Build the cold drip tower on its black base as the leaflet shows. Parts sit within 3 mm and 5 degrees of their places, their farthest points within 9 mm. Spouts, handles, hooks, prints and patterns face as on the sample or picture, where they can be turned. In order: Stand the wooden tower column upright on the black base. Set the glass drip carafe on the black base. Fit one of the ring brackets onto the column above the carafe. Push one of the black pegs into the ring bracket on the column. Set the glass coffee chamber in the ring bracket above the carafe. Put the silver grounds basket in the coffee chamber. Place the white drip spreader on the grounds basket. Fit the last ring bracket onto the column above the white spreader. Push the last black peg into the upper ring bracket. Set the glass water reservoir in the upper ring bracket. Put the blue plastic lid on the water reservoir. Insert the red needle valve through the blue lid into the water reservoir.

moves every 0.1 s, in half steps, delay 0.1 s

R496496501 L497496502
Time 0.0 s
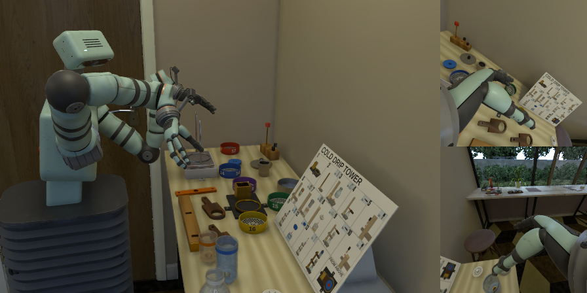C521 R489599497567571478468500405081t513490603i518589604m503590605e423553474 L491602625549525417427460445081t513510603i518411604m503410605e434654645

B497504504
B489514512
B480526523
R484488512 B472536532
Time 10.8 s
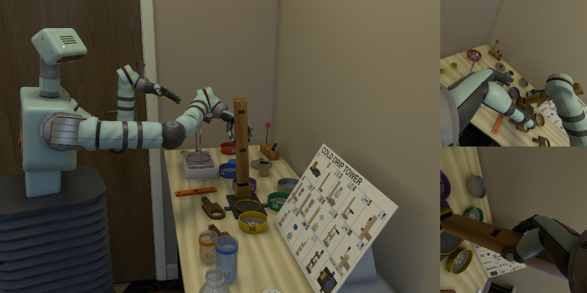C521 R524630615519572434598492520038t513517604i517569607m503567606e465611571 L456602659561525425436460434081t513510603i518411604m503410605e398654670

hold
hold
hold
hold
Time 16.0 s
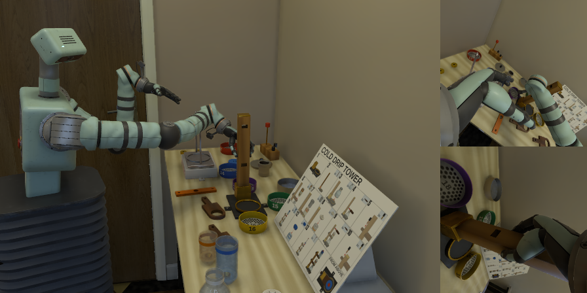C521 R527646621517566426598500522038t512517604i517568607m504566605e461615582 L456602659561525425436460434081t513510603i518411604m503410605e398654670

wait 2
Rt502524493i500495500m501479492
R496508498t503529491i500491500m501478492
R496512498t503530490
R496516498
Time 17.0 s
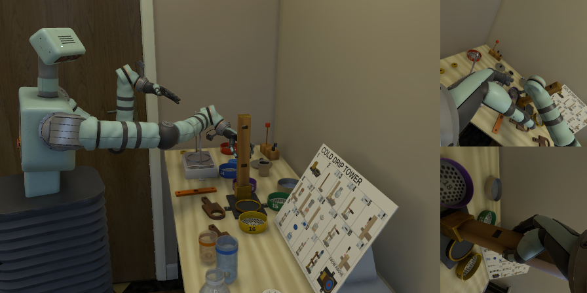C521 R527648621517565426598499522037t510518604i517568608m503567605e460615583 L456602659561525425436460434081t513510603i518411604m503410605e397654670

hold
R496500498
hold
hold
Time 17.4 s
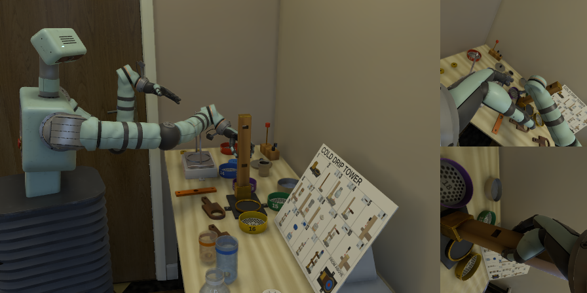C521 R527647621517566426597500522037t511518604i518568607m503567606e461615582 L456602659561525425436460434081t513510603i518411604m503410605e398654670

R498500497
R498498497t503530489m500481494
hold
hold
R496496498
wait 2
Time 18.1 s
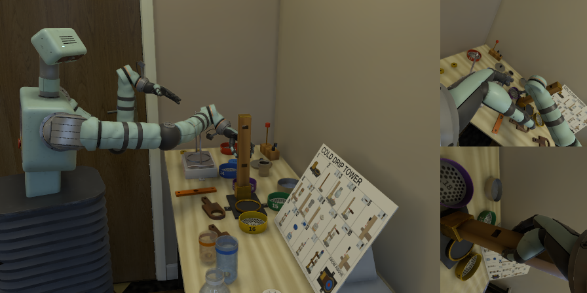C521 R527647621517566427597500522037t511518604i517568607m502567606e461615582 L456602660561525425436460434081t513510603i518411604m503410605e398654670

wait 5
Rt501527491i500490499m502482495
R496500498t500513497i500496500m501492499
Rt500499500i500501500m499500500
Rm499501500
Rt500498500i500501501m500501500
R497498500t500498500i500502501m500502500
Rt501497500i500503501m500504500
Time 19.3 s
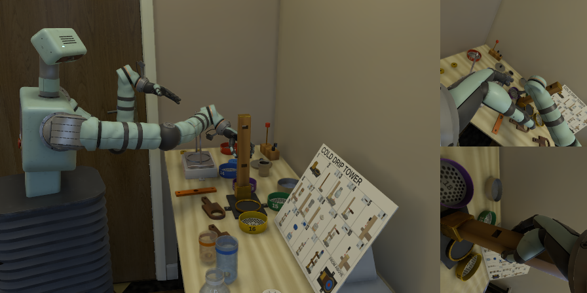C521 R527647621517566427597500522041t511516604i517570608m502569606e461616582 L456602660561525425436460434081t513510603i518411604m503410605e398654670

Rt502489500i500510498m500506499
Rt502489500i500513497m501504499
Rt501492500i500515496
R496494501t500494500m501503500
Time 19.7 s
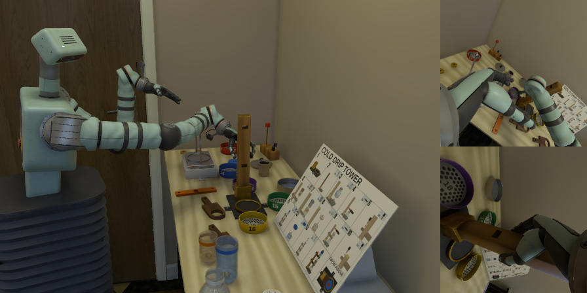C521 R527647621517566427597500522056t512507604i517577608m502574606e461616582 L456602659561525425436460434081t513510603i518411604m503410605e398654670

R492488519t500490501m500509500
R485480539501500502500m500509500
R470476546504496502500
R452476539510492503500i500505499
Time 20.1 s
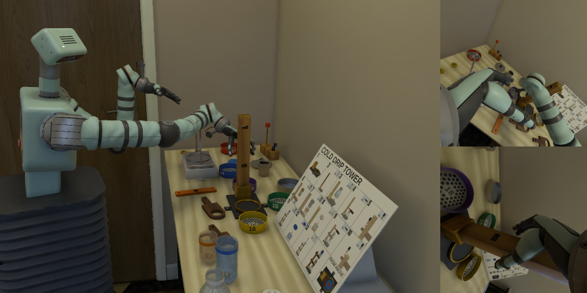C521 R526646625517566427597500522074t512497605i517584606m503582606e459614587 L456602659561525425436460434081t513510603i518411604m503410605e398654670

R430484511516488505500
R414492480523486507500e524554416
R409490454529488508500e518566405
R413486436530492510500e510558404
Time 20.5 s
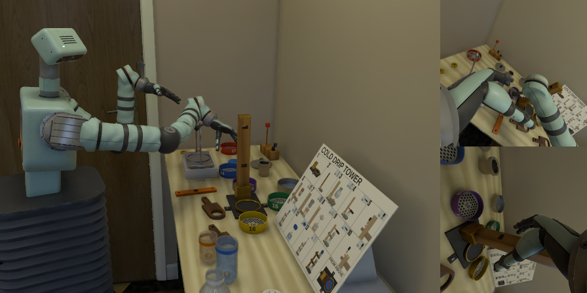C521 R512643629520575437595500531079t512495605i517589604m503584605e461620578 L456602660561525425436460434081t513510603i518411604m503410605e398654670

R431480417530500510500i500498501e516514392
R450474402529512511500i500497501e525454375
R466474393526520511500i500496501e520422369
R478474389524524512500i500496501e504432374
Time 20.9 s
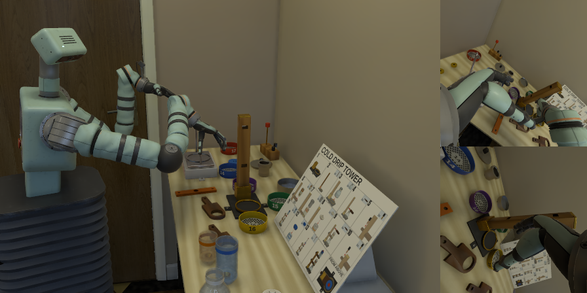C521 R497640613517589457595498532078t513495605i517588605m503584605e465623553 L456602659561525425436460434081t513510603i518411604m503410605e398654669

R486474390524526509500
R492472390523530507500
R496470390522530506500e463474392
R499472390522530503500e453482395
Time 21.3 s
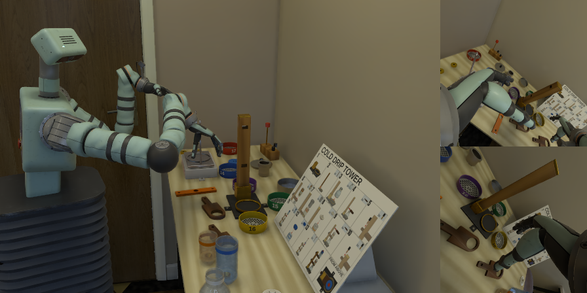C521 R494636593506595471599499517076t513495605i517584606m503584605e463611526 L456602659561525425436460434081t513510603i518411604m503410605e398654669

R501472389521532501500e446480403
R502472388520532500500e437474407
R502474388519532498500e428468412
R501476389520532497500e417464415
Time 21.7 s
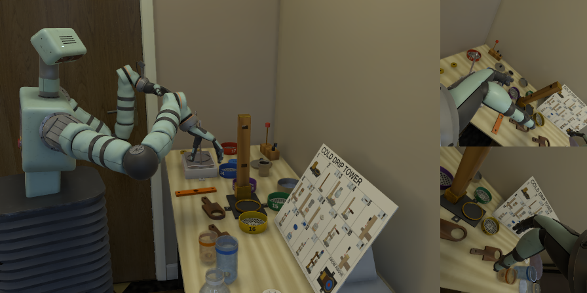C521 R495630566499599489600500491076t513495605i517584606m503584605e451607504 L456602659561525425436460434081t513510603i518411604m503410605e398654669

R500478392519530495500e413464426
R501482393518530494500e417490440
R500486394520530493500e431542452
R499492390520530493500e443582465 Le501502504
